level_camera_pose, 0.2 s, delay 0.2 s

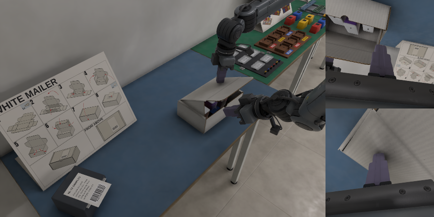R 229 621 838, 0 100 0, 12 0 -99, 0. L 219 599 628, -51 64 57, -71 6 -70, 0. Base. Camera 1563, 0 68 73, 100 0 0
R557655460500600500512500401000 L555650407449564557429506430000 B500500500

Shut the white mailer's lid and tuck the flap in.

R554650463500600500532500405000 L565633416454574550427502431000
